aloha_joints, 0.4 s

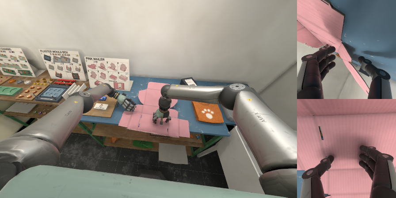R joints 80 13 -109 80 -67 -6 69, 524 -48 840, 0 1 -100, 3 100 1, 66, tips 0 -42 145, 23 42 147, 0 41 146, -23 41 146. L joints 68 21 -120 24 -26 79 -32, 627 188 860, -15 -83 -54, 91 10 -40, 58, tips 0 40 145, 23 -36 146, 0 -37 146, -23 -37 146. Torso joints 815. Base. Head 6 49. Camera 132 10 1538, 65 7 -76, 10 -99 0
[1.194, 0.368, -2.096, 0.412, -0.456, 1.386, -0.552, 0.46, 0.000, 0.040, 0.145, 0.023, -0.036, 0.146, 0.000, -0.037, 0.146, -0.023, -0.037, 0.146, 1.405, 0.228, -1.906, 1.396, -1.166, -0.096, 1.204, 0.52, 0.000, -0.042, 0.145, 0.023, 0.042, 0.147, 0.000, 0.041, 0.146, -0.023, 0.041, 0.146, 0.815, 0.000, 0.000, 0.000, 0.104, 0.854]

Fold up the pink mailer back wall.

[1.141, 0.261, -2.126, 0.311, -0.285, 1.463, -0.344, 0.39, 0.000, 0.032, 0.144, 0.023, -0.033, 0.146, 0.000, -0.033, 0.146, -0.023, -0.032, 0.146, 1.394, 0.228, -1.916, 1.387, -1.153, -0.101, 1.190, 0.54, 0.000, -0.045, 0.145, 0.023, 0.045, 0.148, 0.000, 0.041, 0.147, -0.023, 0.041, 0.146, 0.813, 0.000, 0.000, 0.000, 0.107, 0.854]
